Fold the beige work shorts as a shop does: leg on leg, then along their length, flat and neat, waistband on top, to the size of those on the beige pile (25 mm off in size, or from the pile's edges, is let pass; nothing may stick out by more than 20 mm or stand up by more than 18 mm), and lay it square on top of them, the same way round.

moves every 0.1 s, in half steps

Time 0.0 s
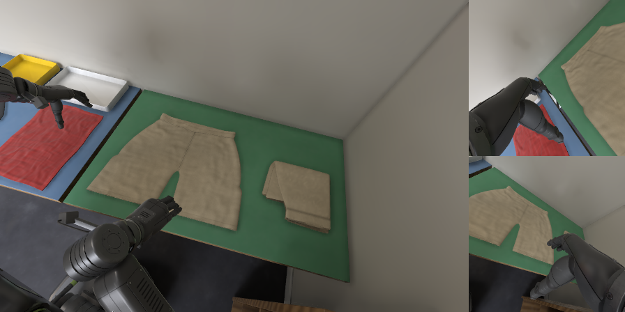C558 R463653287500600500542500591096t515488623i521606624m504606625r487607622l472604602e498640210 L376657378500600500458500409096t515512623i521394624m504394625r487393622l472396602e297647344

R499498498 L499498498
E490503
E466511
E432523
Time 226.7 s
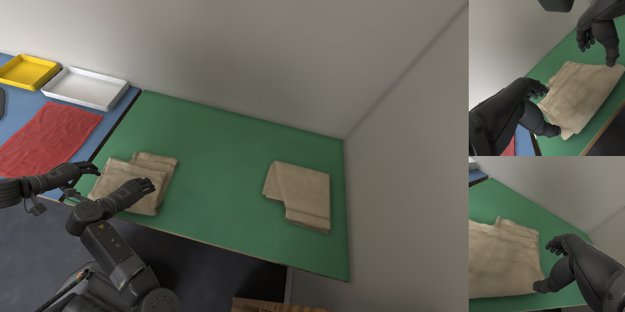C558 R432696321509597523553476581078t515500624i521593626m504593625r487594622l472594607e472660235 L386696330519596519446527420080t515501625i521406626m504406625r488405622l472405607e284665300

R489530467508516485500t500495500i500505500m500505500r500505499l500505498e476524494 L495530464513510497500t500504500i500495500m500495500r500495500l500496498
R489530470509512486500t500497500i500503500l500502499e478524490 L496530469513506497500t500503500
R492532475508508488500t500495500i500505500m500505500r500505500l500503498e479522489 L495532473511504498500t500504500i500496500m500495500r500496500l500497499
R494532478508506491500t500497500i500502500m500503500r500503500l500502499e484518488 L496532477510502496500t500503500r500497500
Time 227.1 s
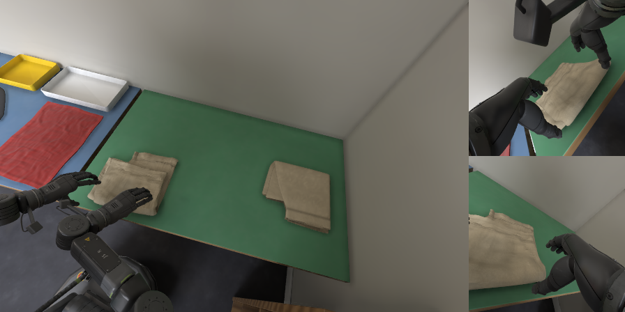C558 R430702315521594527557465574089t515495624i521599626m504599625r487599621l472598605e467665233 L385702324522594527442535426090t515506625i521400626m504401626r487400622l472400605e281667294

R495532483508504493500t500496500i500504500m500504500r500504500l500503499 L497532481509502495500t500503500i500497500m500496500r500496500l500497499
R494534484508504493500m500503500 L497534484507500496500t500503499i500498499m500497500r500496500l500497498
R497534487506502495500t500497499i500504499m500504500r500503500l500502499 L497534487507500496500i500498499m500497500e493508480
R496536490506500495500i500502500m500502500 L496534490506500495500t500503499i500496499m500497500r500498500l499497498
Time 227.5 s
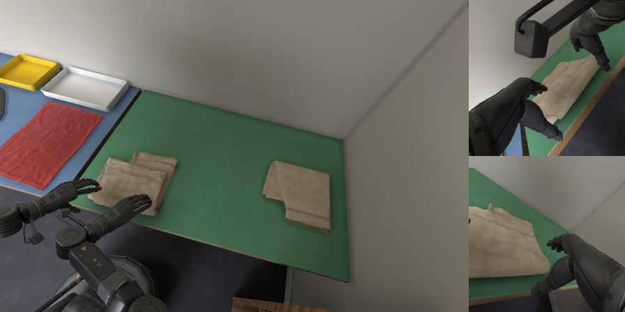C558 R429709312526591532558459571096t515491624i522603625m504603625r487603621l472601604e464668230 L385709320525591532443541429096t515509624i521400626m503396626r487395622l473400604e279669288

R499532493505500496500t500498500i500502500m500502500r500503500l500503498 L496532493505500496500l499496498
R496530493503498497500r500501500l500501499 L498530494503500497500r500499500
R499526496503498497500t500498500i500502500m500502500r500502500l500502499 L499526496503500497500t500501500i500497499r500499500
R500522497 L499520496502500496500r500499500
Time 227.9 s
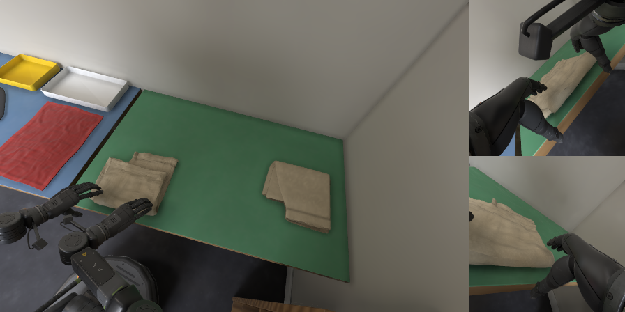C558 R429715311528590534556455570096t515489623i522605624m504605625r487606621l473601604e463670228 L384715319528590535444544430096t515512623i521396625m503394626r487394622l472396603e278671284

R500512497502500499500 L499512498
hold
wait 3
R501498502
R503500503 L503500503
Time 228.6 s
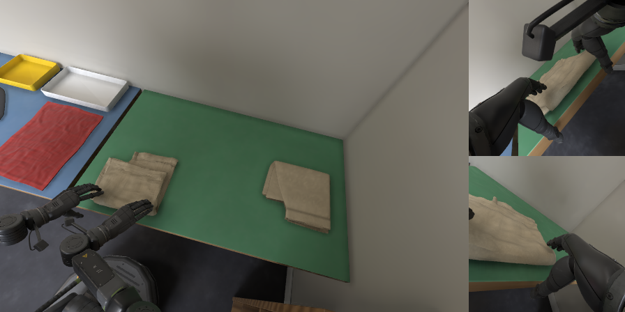C558 R429717311529589535556455570096t515488623i522605625m504606626r487607621l472605602e462671228 L384717319529589535445545430096t515512623i521395624m503394626r487393622l472396602e278671283

R503500503
hold
L501498502
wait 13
R500500500 L500500500
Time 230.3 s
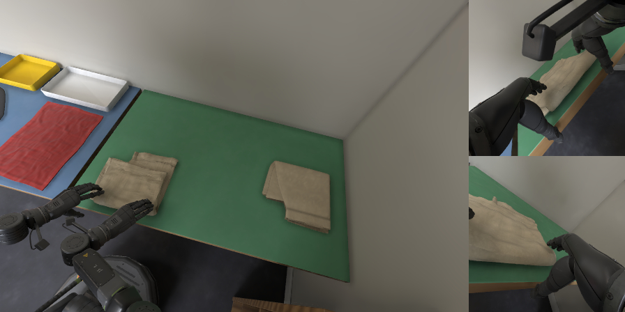C558 R429717311529589535556455570096t515488623i522605625m504606626r487607621l472605602e462670228 L384717319529589535445545430096t515512623i521395624m503394626r487393622l472396602e278671284

R500504500 L500504500
R500508500e501498504 L500510500
R500512500 L500512500
R501512502 L502512499
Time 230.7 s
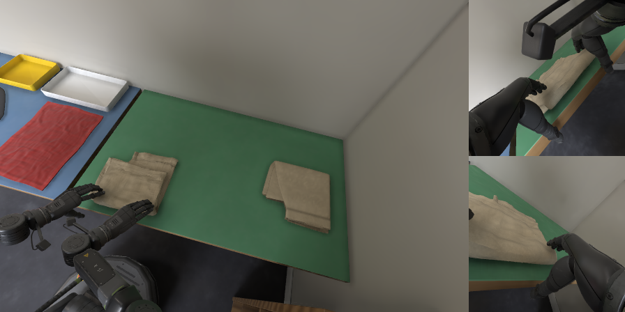C558 R429719311529589535556455570096t515488623i522605625m504606626r487607621l472605602e462670228 L384719319529589535445545430096t515512623i521395624m503394626r487393622l472396602e279671283

R500512500 L502510499501500502500
R500510500501500502500 L500510500
R500510500 L500510500
R502512499 L500512500
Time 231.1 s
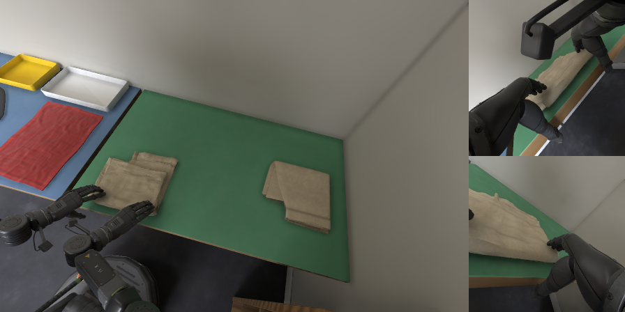C558 R429721311528589535556455569096t515488623i522605625m504606625r487607621l472605602e461671228 L384721319528589535444545430096t515512623i521395624m503394626r487393622l472396602e279672282

R502512499 L500512500
R500512500 L500512500
R500510500 L500510500
R500510500 L500510500
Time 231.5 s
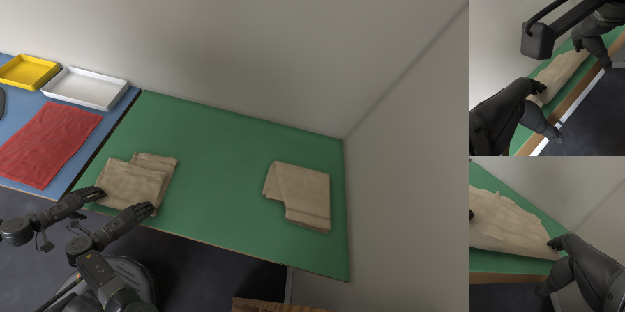C558 R429724311528589536556454569096t515488623i522605625m504606625r487607621l472605602e460672228 L384724319528589535444545430096t515512623i521395624m503394626r487393622l472396602e280673281

R502510499 L500510500
R502508499
R502504499500498500500 L500502500
hold
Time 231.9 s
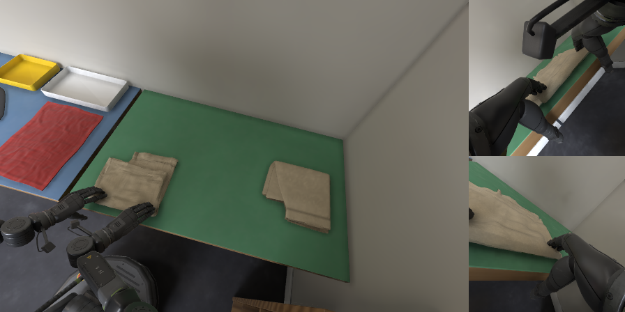C558 R429725311528589536555454570096t515488623i522605625m504606625r487607621l472605602e460672227 L384725319528589535444545430096t515512623i521395624m503394626r487393622l472396602e280673281

hold
Ri499501500
Ri499502499
hold
hold
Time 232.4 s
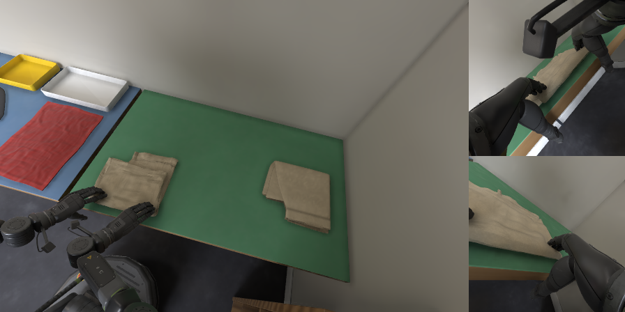C558 R429725311528589536555454570096t515487623i521607624m504606625r487607621l472605602e460672227 L384725319528589535444545430096t515512623i521394624m503394626r487393622l472396602e280673281

Ri500499501
hold
hold
L502500499
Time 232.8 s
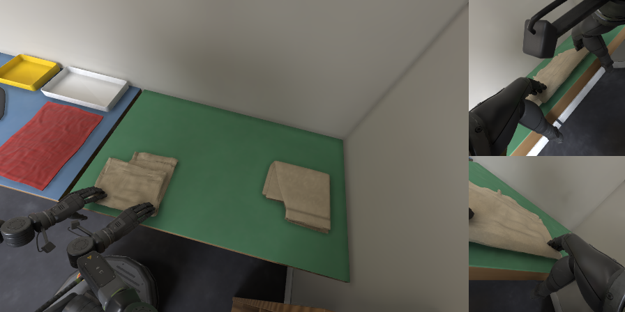C558 R429725311528589536555454570096t515487623i521604625m504606625r487607621l472605602e460672227 L384725319528589535444545430096t515512623i521394624m503394626r487393622l472396602e280673281

Ri500502500 L502502499502500499500
R500502500498502501500 L502504499
R502504499
Ri501501500 L503502500
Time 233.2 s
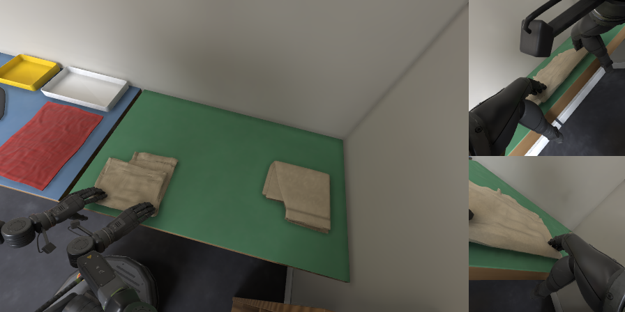C558 R429726311528589535556455570096t515487623i521606624m504607625r487607621l472605602e460672227 L384726319529589536445546431096t515512623i521394624m503394626r487393622l472396602e280673280

Lm501500500e501498507
hold
Rm501499500
Ri500499501 L500500500i499500500
Rr500499500
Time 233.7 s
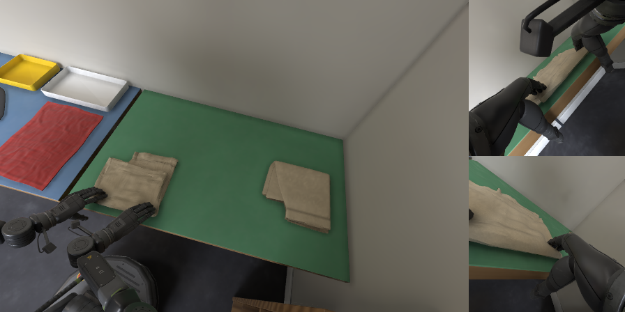C558 R429726311528589535556455570096t515487623i522606624m505607625r487607621l472605602e460672227 L384726319529589536445546431096t515512623i521394624m504394625r487393622l472396602e280673281

Lm500499500
L502500499
Ri499499501m499500500 Lm500500499
hold
L500500500
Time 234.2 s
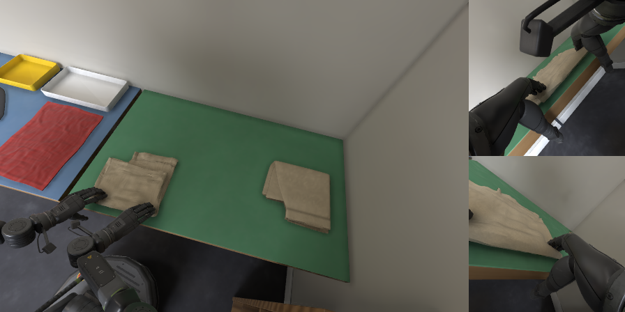C558 R429726311528589535556455570096t515487623i521605624m504607625r487607621l472605602e460672227 L384726319529589536445546431096t515512623i520394624m504393625r487393622l472396602e280673281

Ri500499500m500499500 Li501500500
Rr500500501 Lm500500501
L500500500
R502502499i500502499
R500502494500500500500i500503499 L499500496
R499502490 L499500493m500501500
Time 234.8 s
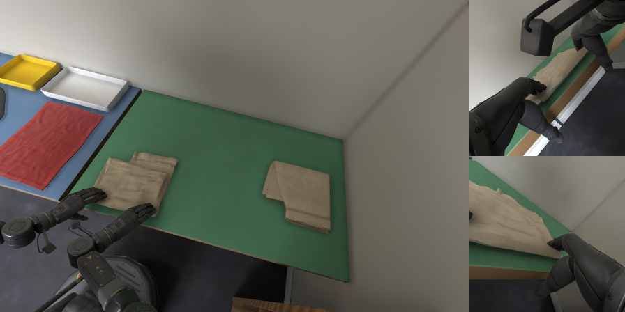C558 R429726311528589535556455569096t515488623i521604625m504606625r488607622l472605602e460672227 L384726319529589536445546431096t515512623i521394624m504393625r487393622l472396602e280673281

R497502487i500503499r500500499 L498500489
R498502486502500499500i500502499m500500501 L498500486
R497502481i500502499 L498502483502500499500
R496500480m500499500e505500493 L498502483
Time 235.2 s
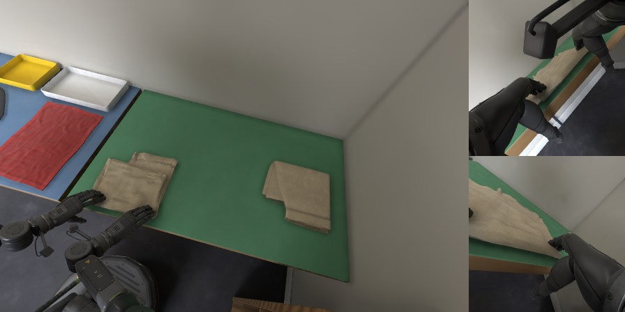C558 R429726308529589536555454569096t515488623i521606624m504607626r488607621l472605602e460673225 L383726316529588537445547431096t515512623i521394624m504393625r487393622l472396602e279674279

R494500478r500499500e505500493 L496502480
R496502477502500499500e502500490 L496500480
R495502476 L494502478502500499500
R495502476502500499500 L497502479m499501500
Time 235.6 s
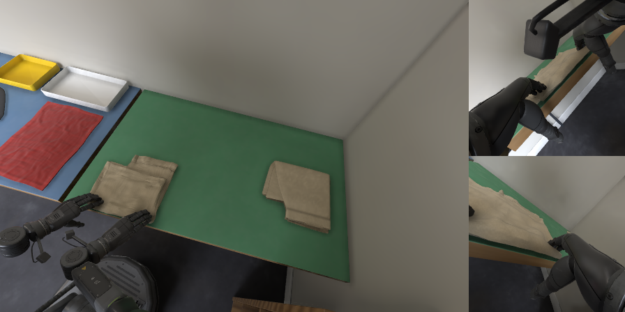C558 R428726303530588537555452569096t515487623i521605624m504607625r488607621l472605602e461673223 L382727312530588537445548431096t515512623i521394624m504393625r487393622l472396602e278674276

R496502477r500500501 L497502479
R496502477502500499500 L496500480500500500500
R497502479 L496502480502500499500m500502500
R496502480502500499500 L495502483
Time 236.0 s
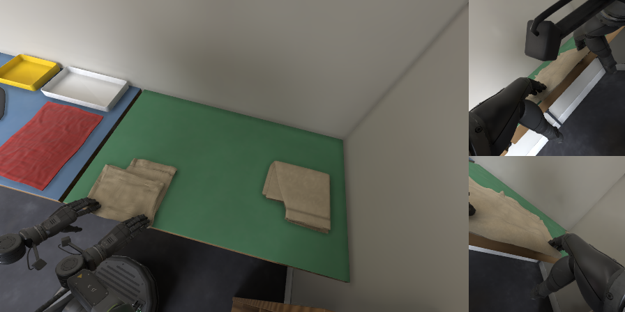C558 R427727299531587538554451568096t515487623i521605624m504607625r488607622l472605602e461673220 L381727308530587538446549432096t515512623i521394624m503393625r487393622l472396602e277674273

R497502481 L497502484
R497502484m499498500 L497500487
R498502489m499498500 L499500490500500500500
R499502490500500500500m499498501 L499502493m501501501
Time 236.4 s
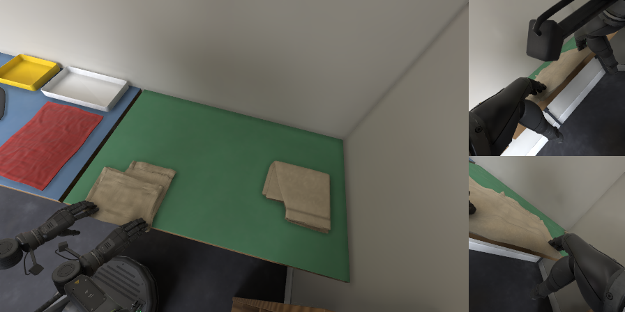C558 R426727295531587539554450568096t515487623i521606624m504606625r488607622l472605602e460674218 L381727305531587539446550432096t515512623i521394624m503394625r487393622l472396602e277674271

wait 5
Lm500502500
hold
Rm500499500
hold
hold
hold
hold
Ri501501499
hold
hold
hold
Ri500502499
hold
hold
Ri500503498
Rm500499500 Li499500500m500502501
Ri500504498
Ri500504498
Li500501500
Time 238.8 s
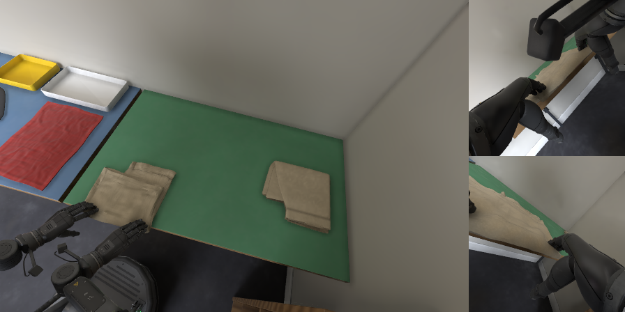C558 R426727294531587539554450568096t515487623i521606624m504607625r488607622l472605602e461674217 L380727304531587539446550432096t515512623i520393624m504393626r487393622l472396602e276674271

Ri500504497
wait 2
Ri500505497m500498500
Li501502501m501503500
hold
Rm500498501
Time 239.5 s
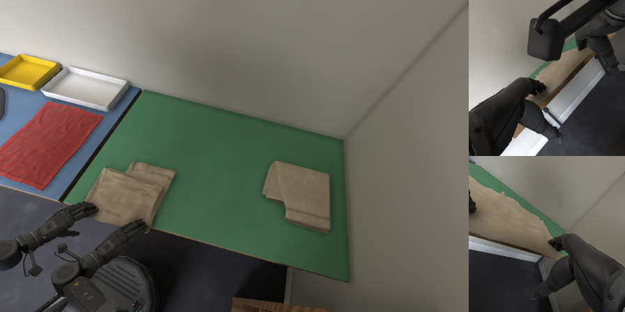C558 R426727294531587539554450568096t515487623i521608623m504606625r488607622l472605602e461674217 L380727304531587539446550432096t515512623i521394624m504394625r487393622l472396602e276674271

hold
Lm500502500
hold
Ri500503498
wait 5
R504504505507502496500t500503501i501501499m500496500r500497500l500498501 L505502503507500496500t500499500i500504501m500503500r500501500l500501500
R507506508512502492500t500505502i500499501 L507504505512500492500t500497501i500506502m500502501r500506500l500504502
R507506508515500490500i500495502m500495500r500496500l500497502 L508504506514500488500t500487503i500511502m500506500r500510500l500506503
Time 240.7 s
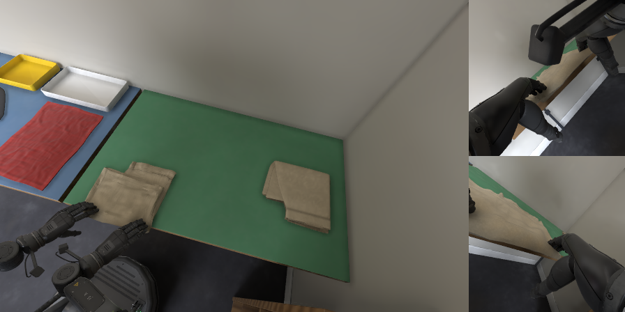C558 R426727295534584543553446565096t515490623i521606624m504604625r488605622l472603603e459675217 L381727305533584543448554434096t515511623i521396625m504395625r487395622l472398603e277675270

R507504508514500488500t500508502i500497501m500500501r500495500l500497502e492504509 L507504508514500488500t500494501i500506501r500503500l500501501
R507504508514500488500t500516502i500493502m500498500 L507504508515500490500m500505500r500502500
R507504508515500490500t500504500i500495501m500496500l500499500 L505504506515500490500t500499500m500501500r500504500l501501501
R505504506515500490500t500500499i500498500m500496500r500496500l500497502 L507504508514500488500t500488501i500507501m500504500r500506500l501506503
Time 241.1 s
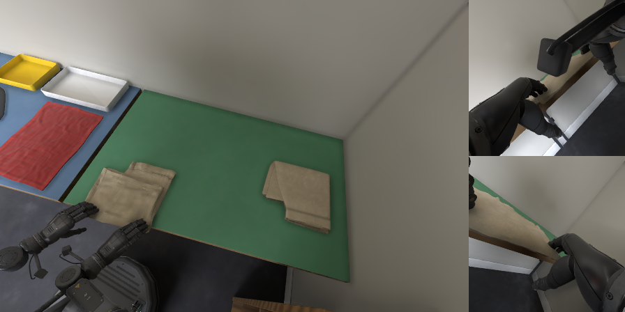C558 R428728297540577550548436560084t515501626i521599626m504602626r488600622l472600605e457676219 L382728306539577550452563440088t515504625i521401625m504400625r487400622l472399604e279676268

R505504506512500489500t500497499i500498499m500495500r500496500l500496502 L507502508514500488500t500497500i500504500m500505500r500503500l500503501
R507502508512500489500t500501500i500495499m500495500r500496500l500496502 L507502508515500490500i500504500m500506500r500503500l500503501
R507502508514500488500t500503500r500496500 L507502508515500490500t500502499i500503500m500506501r500505500l500504502
R505502506515500490500m500495500r500496500l500496502 L507502508514500488500t500499499i500504500m500505500
